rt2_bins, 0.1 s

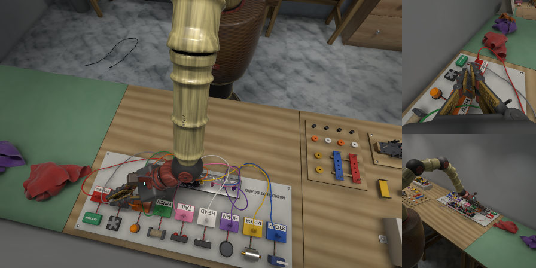R 809 -209 75, 39 -78 -49, -89 -45 1, 7. Base. Camera 817 70 680, -41 -9 -91, -18 98 -1

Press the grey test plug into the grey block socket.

0 128 128 125 128 128 128 255 128 128 128
